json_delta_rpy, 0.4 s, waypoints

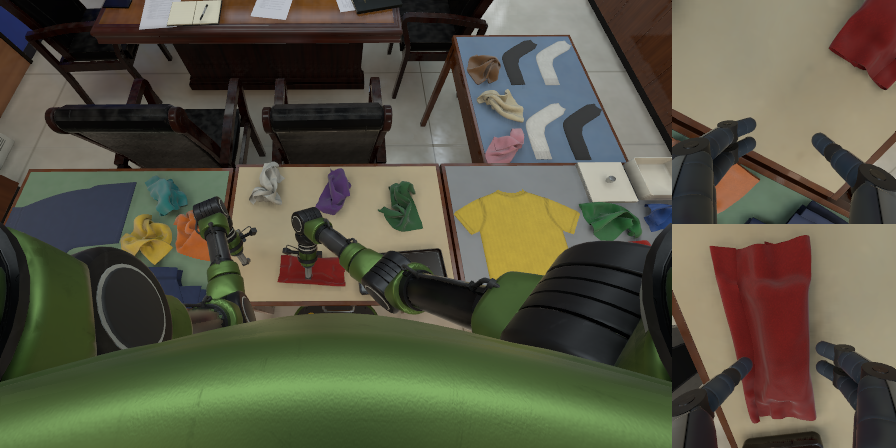R 315 92 826, -4 0 -100, 100 -5 -4, 69, tips 0 -43 145, 12 42 147, -12 42 147. L 356 333 861, 6 0 -100, -90 -43 -5, 60, tips 0 39 145, 12 -38 146, -12 -38 146. Base. Head 0 69. Camera 88 1 1808, 36 0 -93, 0 -100 0

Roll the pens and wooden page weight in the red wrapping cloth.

{"right": {"position": {"x": 5.8, "y": 0.0, "z": -18.7}, "rotation": {"roll": -0.2, "pitch": 4.6, "yaw": 0.0}, "grip": 0.50, "thumb": {"thumb_x": 0.0, "thumb_y": 2.5, "thumb_z": 0.0}, "index": {"index_x": 0.0, "index_y": -2.9, "index_z": 0.0}, "middle": {"middle_x": 0.0, "middle_y": -2.9, "middle_z": 0.0}}, "left": {"position": {"x": 0.6, "y": 0.4, "z": -0.4}, "thumb": {"thumb_x": 0.0, "thumb_y": 0.3, "thumb_z": 0.0}, "index": {"index_x": 0.0, "index_y": 0.1, "index_z": 0.1}, "middle": {"middle_x": 0.0, "middle_y": 0.1, "middle_z": 0.2}}}
